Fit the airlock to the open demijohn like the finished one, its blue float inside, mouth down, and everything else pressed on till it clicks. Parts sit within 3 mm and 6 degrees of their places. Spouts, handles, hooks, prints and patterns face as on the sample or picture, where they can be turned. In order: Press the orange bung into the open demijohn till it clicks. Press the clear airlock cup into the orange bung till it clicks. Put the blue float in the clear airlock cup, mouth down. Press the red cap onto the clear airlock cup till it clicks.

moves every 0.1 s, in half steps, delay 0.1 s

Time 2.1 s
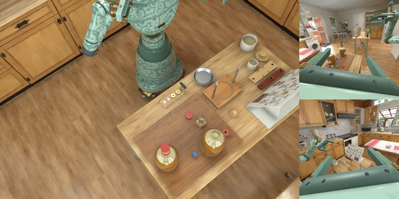C564 R474733478599507485486485402110e387792476 L559757515447507416421531553110e597803613

hold
B501500501
B505500503
R500500500 L500500500 B510501505
B516501508
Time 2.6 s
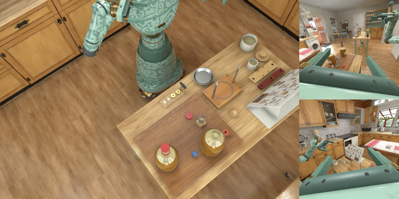C564 R475733477599507486487485402110e389792474 L560757514447507415420531552110e598803612

B520501511
B524502513
B527502515
B529502516
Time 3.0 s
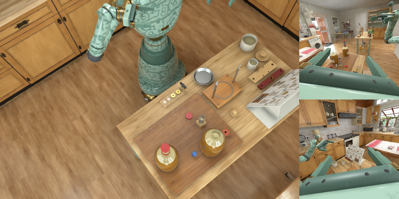C564 R486733468599507490491485402110e399792463 L570757509451507413418531549110e602803609

B530502517
B530503516
B530502516
B528502515
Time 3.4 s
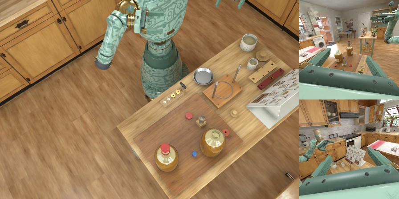C564 R498733459600507494495485401110e412792450 L579757504455507411416531545110e608803605

B525502514
B521502511
B517501509
B513501507
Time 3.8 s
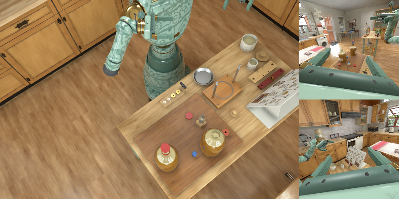C564 R508733453600507498499485401110e422792440 L588757500458507410415531542110e613803602

B507500504
hold
hold
hold
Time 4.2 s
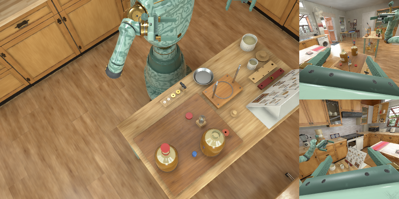C564 R509733452600507499500485401110e424792438 L589757500458507409414531542110e613803602

hold
hold
hold
hold
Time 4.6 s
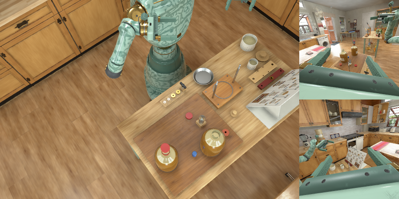C564 R509733452600507499500485401110e424793438 L589757500458507409414531542110e613803602

R500502500 L500502500
R502510499e486504502 L500510500e502504506
R502524499e476512504 L502524499e505512509
R499536498e475524502 L500536500e507524510
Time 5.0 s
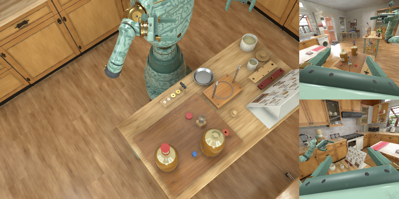C564 R510735451600507498500485401110e421794439 L589760500458507409414531542110e614804603

R499546498e480536502 L501546497e507534510
R501556497e482546504 L501556497e504540511
R502554499501500502500e488546502 L500554500501500502500e503544510
R501544502e492538496 L501544502e506540504
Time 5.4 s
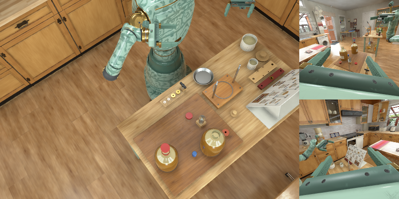C564 R510748451600508498500485401110e418803439 L589772499458507409414530542110e615812605

R501540502e494536496 L501540502e507538502
R500540500e494538496 L500540500e507538502
R500542500e496540495 L500542500e506538500
R500542500e498540494 L500540500e506540500
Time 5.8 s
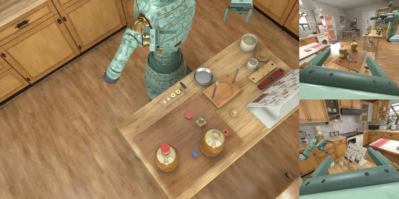C564 R510757451600508498500485401110e417810438 L589781499458507409414530542110e616821606

R500540500e498540494 L498540501e506540500
R498540501e494538496 L498540501e504540501
R500540500e489534499 L499540503e504540501
R504544494503500501500e489534499 L499540503e504540501
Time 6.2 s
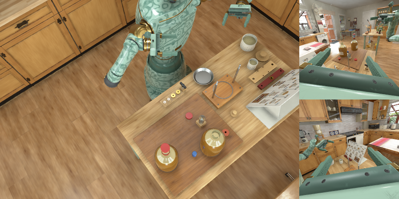C564 R510764450600508498499485401110e416818437 L589788499458507409414530542110e617829606

R510546491e498538494 L499538503e506540500
R511546488503500503500e503538491 L499532503499500498500e510538497
R509534489e503526489 L499522503e511530496
R504516494503498501500e500514494 L497508503e508514498
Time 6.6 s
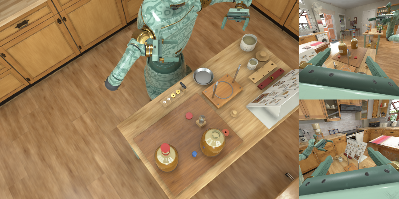C564 R512773448600509498500487401110e416825436 L589795499459508409414531542110e618837606

R500504500 Le503504501
R499500503500500500500
hold
hold
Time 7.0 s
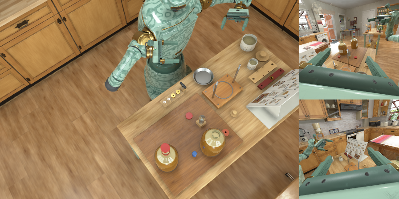C564 R512774448600510499500488401110e415825436 L589795500458507409414531542110e619837606

R506500481503504501462
R515502462504510505500
R530506436507518508500
R541512419510524511500e472430505
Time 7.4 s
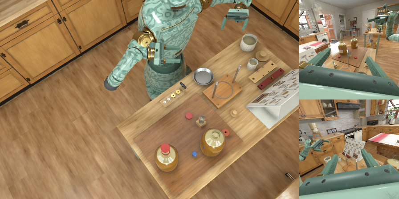C564 R516775441599513493494491401072e413820436 L589795500458507409414531542110e619837606

R544524410512528511500e489434499
R544534410512530511500e523468480
R548546415513530513500
R552556420513530513500
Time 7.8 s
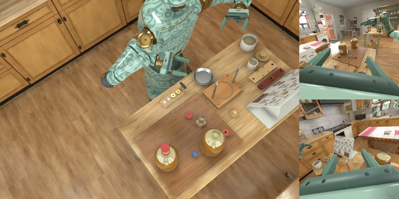C564 R526782422594523476475498403072e416813432 L589795500458507409414531542110e619837606

R556566427511530513500
R555574436511528513500
R555580442511526513500
R553584449511526513500
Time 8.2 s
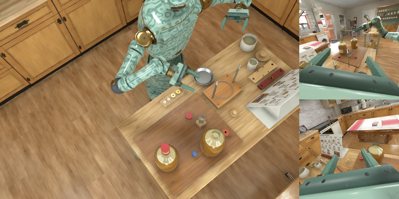C564 R537797408585535460457502410072e430818425 L589795500458507409414531542110e619837606

R553586456510526511500
R552590458512526511500
R552590458512528511500
R552590460513528513500e565508487
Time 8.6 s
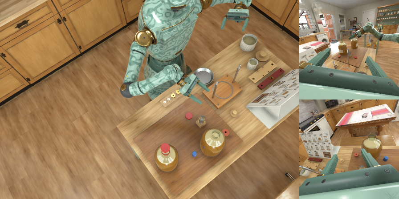C564 R550818398572546448439505421072e443824422 L589795500458508409414531542110e619837606

R555590461513526513500e553460481
R552590460511526513500e550426480
R547588457510528511500e560428485
R548586459510528511500e573450491
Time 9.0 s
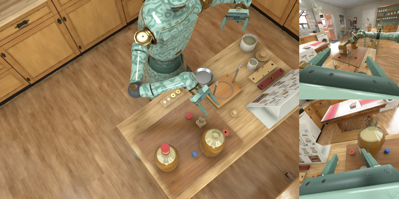C564 R559835390558555440427504432072e455813418 L589795500458507409414531542110e619837606

R548588461513526513500e590480498
R551588463513526513500e594498505
R550586465512526511500e599496512
R546580468510524511500e598490519
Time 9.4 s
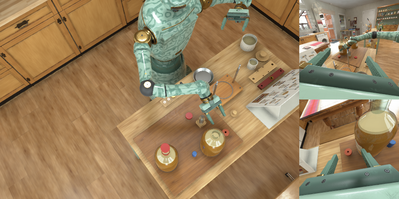C564 R569854382541565436415502447072e474810419 L589795499458508409414530542110e619837606

R538562475507518508500e584488519
R526540483506512504500e560492516
R514520491503508503500e535496512
hold
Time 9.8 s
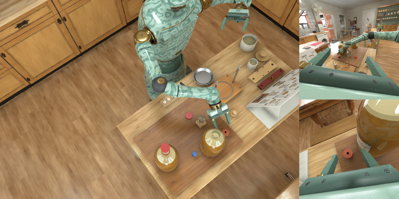C564 R575863377531569435410500456072e487809423 L589795500458507409414531542110e619837606

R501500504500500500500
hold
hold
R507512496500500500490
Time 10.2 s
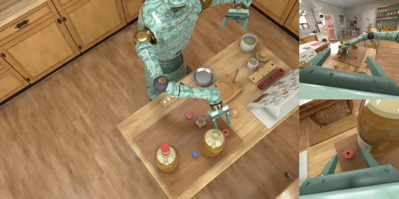C564 R575864378531569435410500456072e487809423 L589795500458507409414530542110e619837606

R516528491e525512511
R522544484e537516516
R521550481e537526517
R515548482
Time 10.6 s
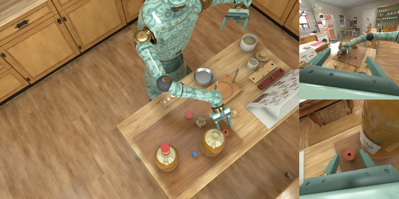C564 R580873374531570435410500456062e494813425 L589796500458507409414530542110e619837606

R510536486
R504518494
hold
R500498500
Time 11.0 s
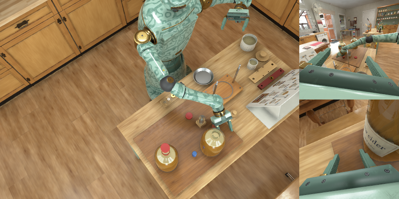C564 R581877373531570435410500456062e497817427 L589795500458507409414531542110e619837606

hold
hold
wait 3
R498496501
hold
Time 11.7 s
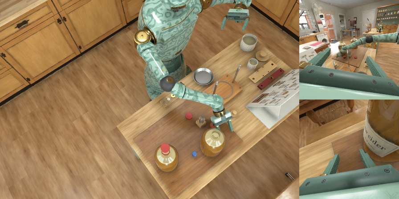C564 R581877373531570435410500456062e497816427 L589796500458507409414530542110e619837606

hold
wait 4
R497492503502504499503
R496486506506510500500
R491476511509518501500
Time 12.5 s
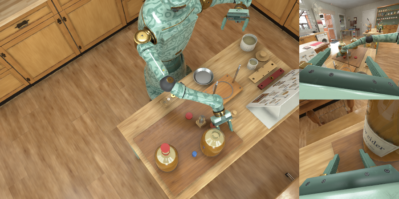C564 R580876373530570435409500458065e497815427 L589796500458507409414530542110e619837606

R487470517513524502500
R480468523515528501500
R475470527516528503500
R468476531516530503500
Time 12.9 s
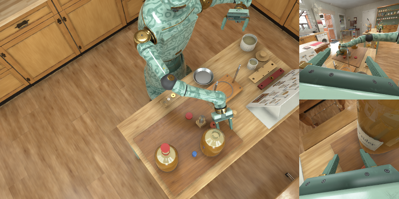C564 R577870376518576438403503475065e498810428 L589796500458507409414531542110e619837606

R465482534516530503500
R461482536516530503500
R461482536518530503500
R467480534516530503500
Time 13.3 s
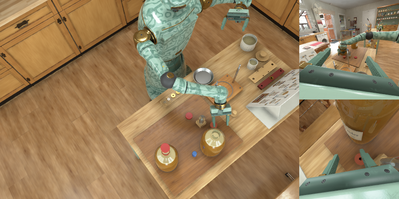C564 R569866384502584446400503500065e497804427 L589796500458507409414530542110e619837606

R472480530514526504500
R478484522511520503500
R485488513509514501500
R494494506
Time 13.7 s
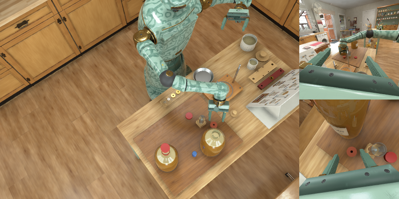C564 R564862389493588453401501515065e497801427 L589795500458507409414530542110e619837606

hold
hold
R498498501
hold
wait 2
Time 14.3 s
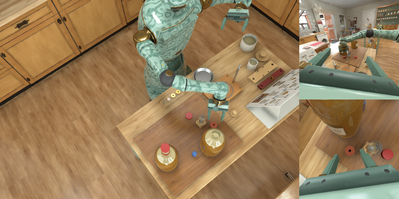C564 R564862389493588454401500516065e497801427 L589796500458507409414530542110e619837606

R498516494500500500489
R498536488
R497552484
R498558482
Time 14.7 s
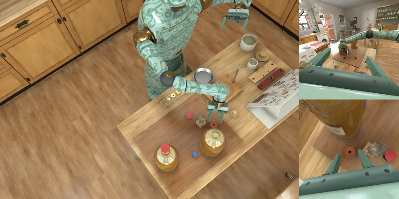C564 R564869387493588454401500516054e498805427 L589796500458507409414530542110e619837606

R499552484
R498540488
R498520492
hold
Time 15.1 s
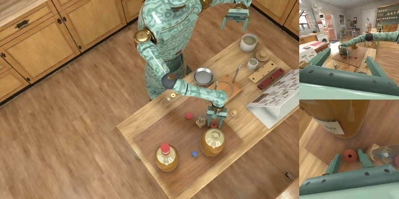C564 R563878384493588454401500516054e499811428 L589796500458507409414530542110e619837606

hold
hold
R501500502500500500475
hold
hold
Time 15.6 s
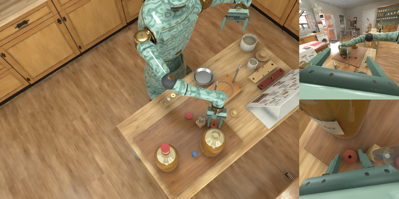C564 R563878384493588454401500516038e499811428 L589796500458507409414530542110e619837606

R498498501
R498490501
R498474501500496500500
R496452499500488500500
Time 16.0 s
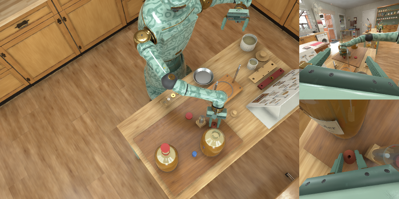C564 R563876384493588454401500514035e498810428 L589796500458507409414530542110e619837606

R491428497500482500490
R482412495499480498500
R472404497500478500500
R467404494500476500500
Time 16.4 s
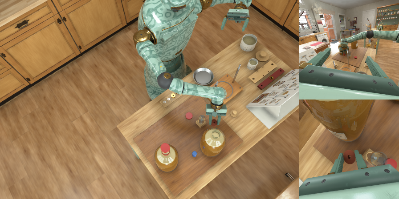C564 R561861383499588453400500502033e489799423 L589796500458507409414530542110e619837605

R466404492500476500504
R467406488500476500500
R471404482500474500500
R479406473500474500500
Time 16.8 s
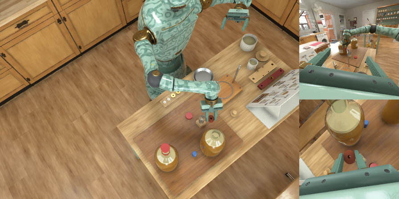C564 R553839380509588454402500482034e477789422 L589796500458507409414530542110e619837606

R485408461500474500500
R493414452499474498500
R502424447499476498500
R505440452499480498500
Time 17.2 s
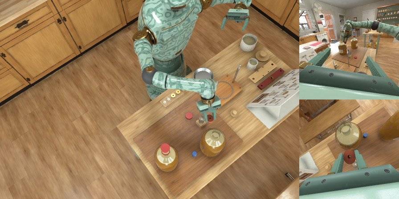C564 R552821371517588456407500464034e476783423 L589795500458507409414531542110e619837606

R507460462498486501500
R505476477498492501500
R501490491
hold
